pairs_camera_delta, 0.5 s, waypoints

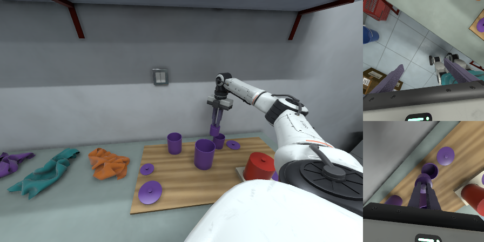R 205 19 725, -1 86 51, 70 37 -61, 16. L -394 214 -28, 0 86 51, 68 -38 63, 128. Base. Head -47 31. Camera 580, 0 -86 -51

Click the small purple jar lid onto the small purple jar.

R: position x=+40 y=+7 z=+13 rotation rx=+0.4 ry=-1.1 rz=-1.1 grip=-16 | L: position x=-1 y=+0 z=+0 | base forward=+0 left=+0 turn_left=+0.0 | head pan=+0.3 tilt=+0.2
